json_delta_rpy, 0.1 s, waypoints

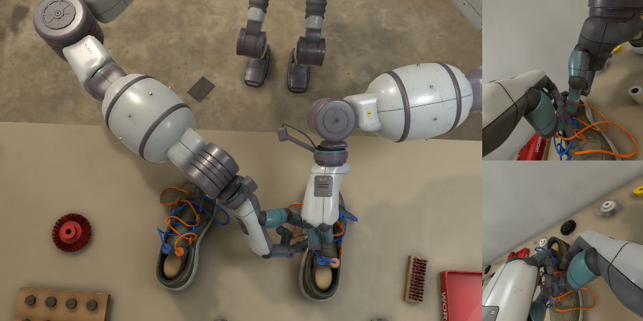R 867 110 100, -16 89 -43, 92 -1 -38, 4, tips 21 41 153, 24 75 155, 9 55 93. L 865 146 110, 45 27 -85, -89 8 -45, 0, tips 24 -49 133, 29 -65 136, 9 -56 78. Base. Camera 980 4 1023, -27 -6 -96, -16 99 -1

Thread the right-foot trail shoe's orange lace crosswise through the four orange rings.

{"right": {"position": {"x": -0.3, "y": 0.1, "z": -0.4}, "rotation": {"roll": 0.1, "pitch": 0.1, "yaw": -0.1}, "grip": 0.04, "thumb": {"thumb_x": 0.3, "thumb_y": 0.2, "thumb_z": -0.2}, "index": {"index_x": -0.3, "index_y": 2.5, "index_z": -0.1}, "middle": {"middle_x": 0.0, "middle_y": -0.3, "middle_z": -0.4}}, "left": {"position": {"x": -0.6, "y": -1.2, "z": 0.3}, "rotation": {"roll": 0.7, "pitch": 0.1, "yaw": -0.1}, "thumb": {"thumb_x": 1.9, "thumb_y": -8.8, "thumb_z": -4.9}, "index": {"index_x": 0.5, "index_y": 7.8, "index_z": -4.2}, "middle": {"middle_x": 0.0, "middle_y": 0.0, "middle_z": -0.1}}, "base": {"forward": -0.4, "left": 0.0, "turn_left": 0.0}}
